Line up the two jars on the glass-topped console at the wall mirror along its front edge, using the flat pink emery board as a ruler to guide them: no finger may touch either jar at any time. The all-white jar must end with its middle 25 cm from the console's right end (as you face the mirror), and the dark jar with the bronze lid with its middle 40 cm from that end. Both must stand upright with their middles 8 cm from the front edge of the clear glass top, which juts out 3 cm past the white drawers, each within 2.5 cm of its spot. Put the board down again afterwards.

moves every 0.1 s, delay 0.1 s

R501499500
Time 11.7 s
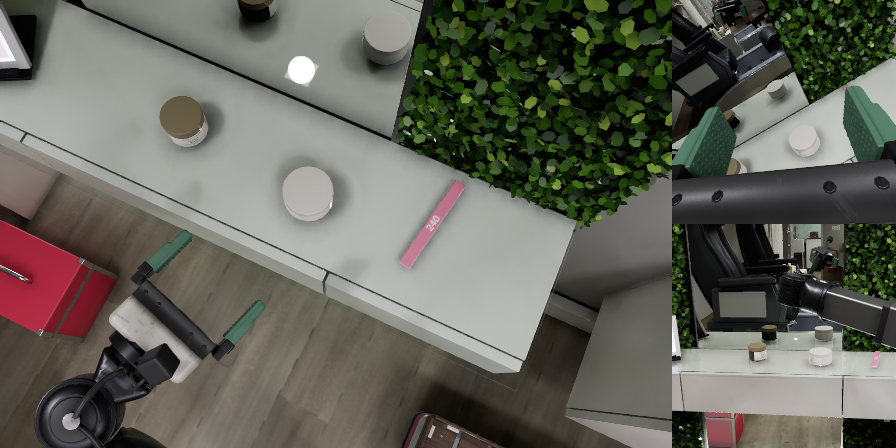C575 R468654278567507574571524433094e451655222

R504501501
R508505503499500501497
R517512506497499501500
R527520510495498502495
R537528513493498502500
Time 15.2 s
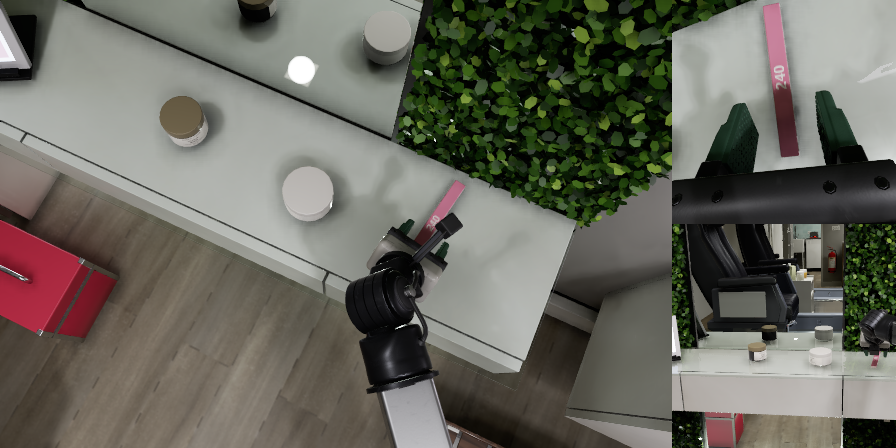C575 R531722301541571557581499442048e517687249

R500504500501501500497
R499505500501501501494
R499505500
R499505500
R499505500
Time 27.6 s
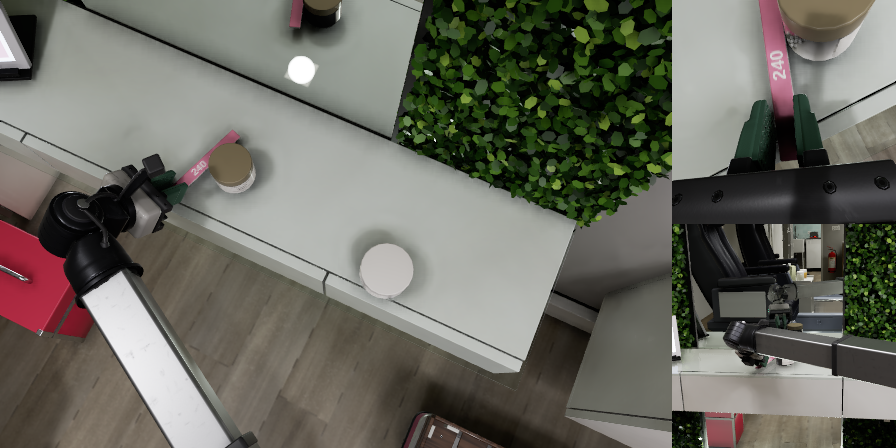C575 R435726323551570551571500429019e423691279

R531498471
R531498470
R532499470499500500500
R531499471
R529499473
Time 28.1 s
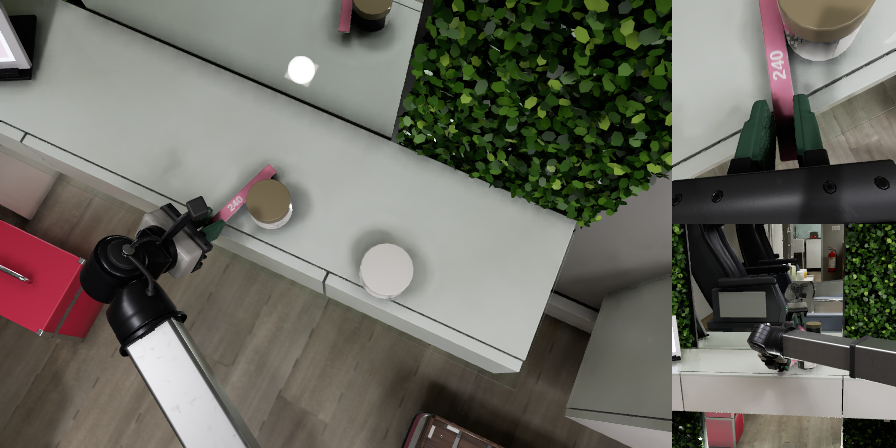C575 R451726308550570551571500429019e439690264

R526499475
R520499481
R513499488
hold
R502498499
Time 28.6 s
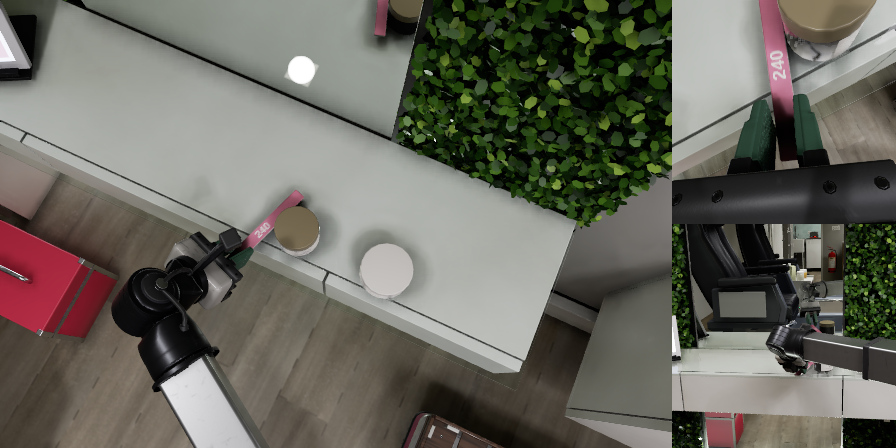C575 R461726298550570550571500429019e450691253

hold
hold
R497498504
R493498510500500501500
R488498521
R486498531
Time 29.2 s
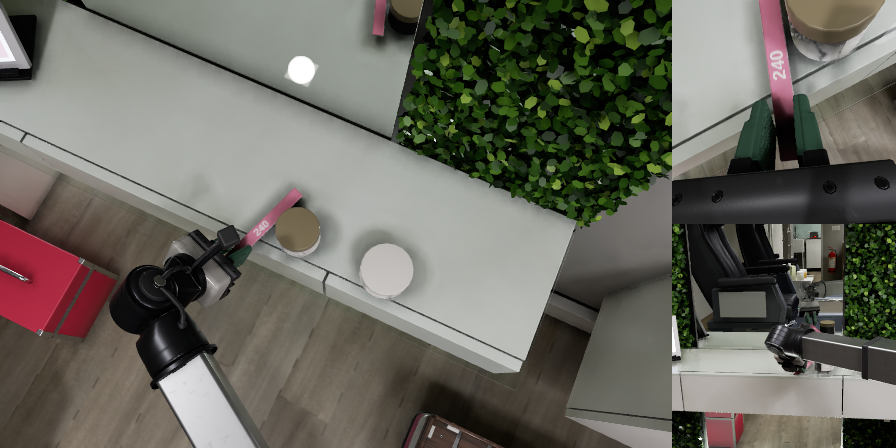C575 R459726300550571550571500429019e449690254

R487500535
R491502531499500501500
R496506520
R499508510
R500506503
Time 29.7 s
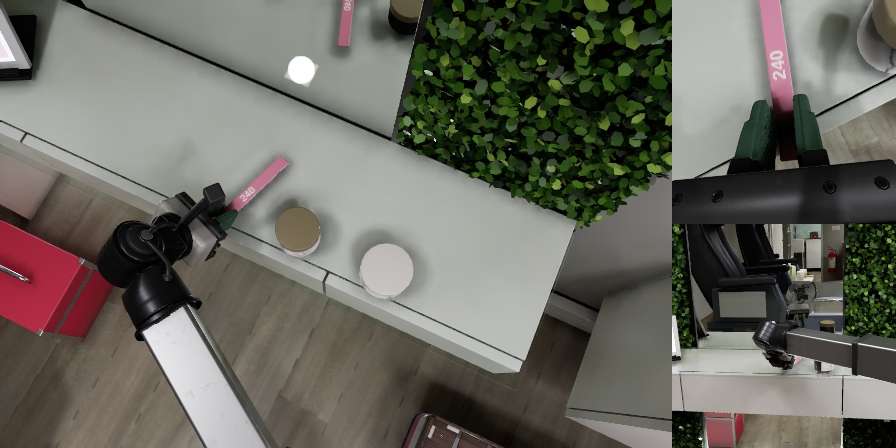C575 R454727315549572549571500429019e443691269

R501501501500500500523
hold
hold
hold
hold
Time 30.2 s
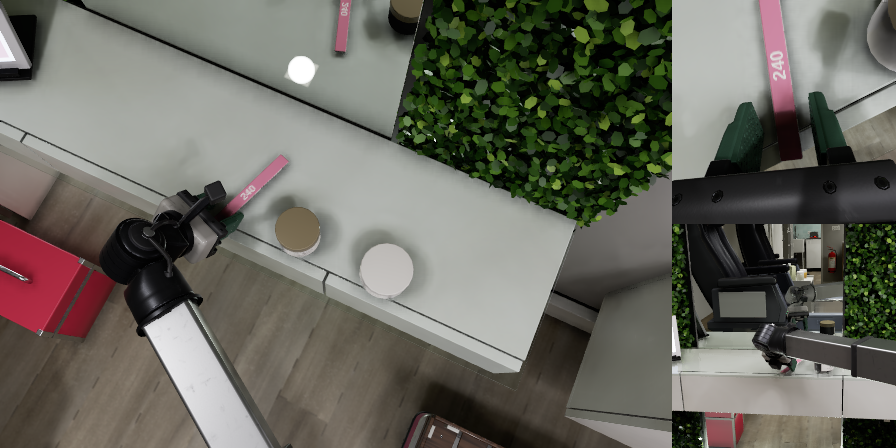C575 R454729315549572549571500429042e443693270

hold
hold
hold
R500499499
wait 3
R500494499
R498489498500500500508
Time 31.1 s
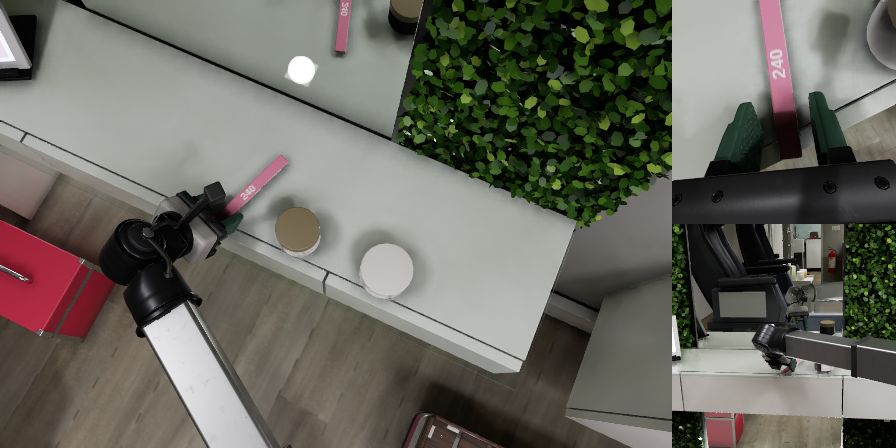C575 R453729315549572549571500429042e443693269

R495480494
R491473490500500500522
R485468483
R479467478500500500516
R475467474
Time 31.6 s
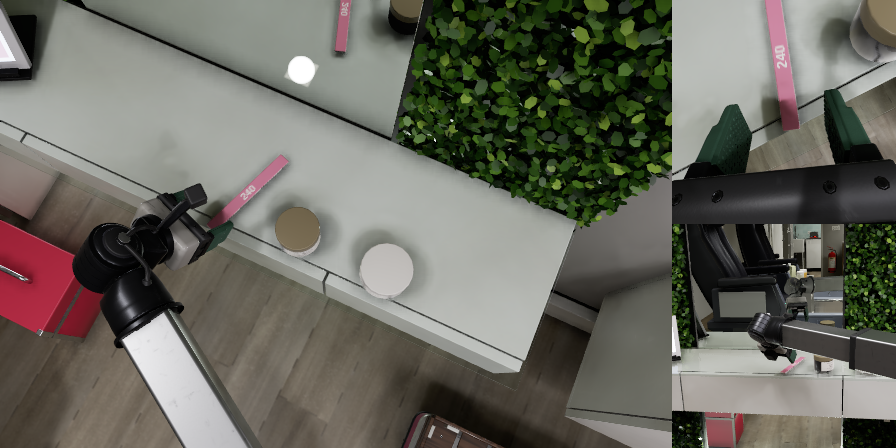C575 R448717310549572549571500429077e439684266

R475470474500500500511
R477473476
R482478480500500500503
R487484486
R492489491
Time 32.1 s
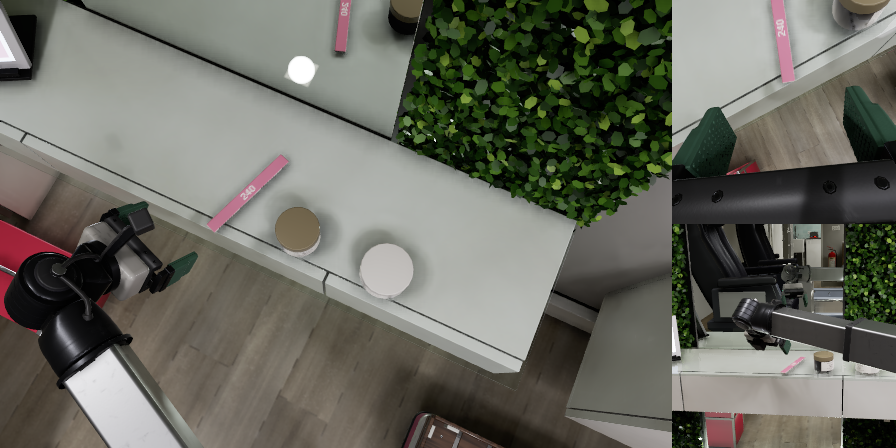C575 R436704298549571550571500429094e429671255

hold
hold
R501499500
hold
hold
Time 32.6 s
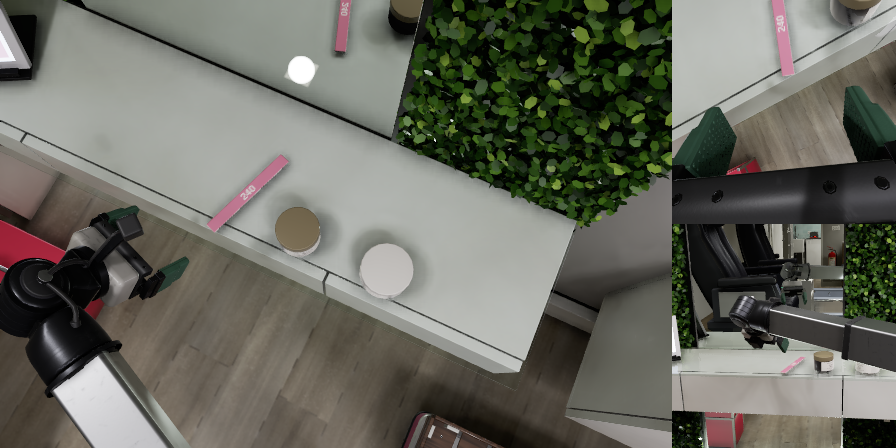C575 R435703297549571550571500429094e427669253

hold
hold
hold
hold
hold
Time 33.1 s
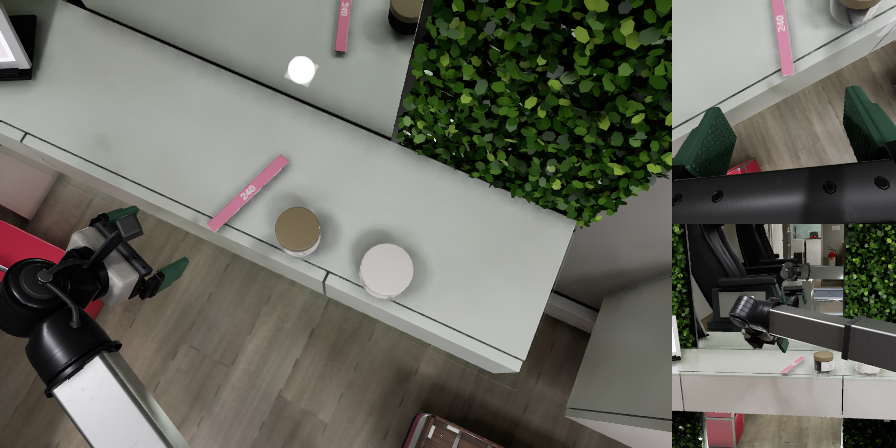C575 R435703297549571550571500429094e426669253

done
